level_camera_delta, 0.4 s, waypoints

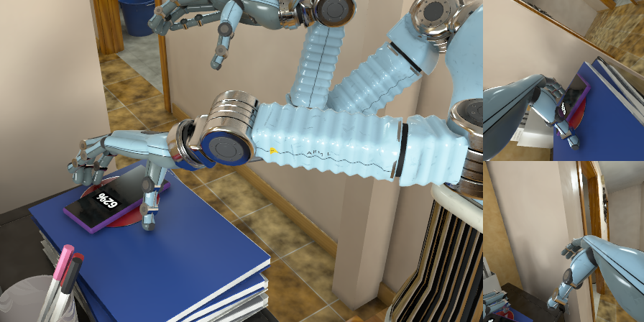R -90 398 884, -59 62 -52, -77 -23 59, 108, tips 16 23 126, 25 155 127, 7 155 127, -11 156 122, -28 156 103. L -179 538 657, -34 90 -28, 72 6 -69, 108, tips 17 -22 127, 25 -155 127, 6 -155 127, -11 -156 123, -27 -154 104. Camera 647, 0 59 81, 100 0 0

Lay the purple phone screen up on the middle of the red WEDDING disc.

L499489502t500500499i500500500m500499500r500500500l500498499
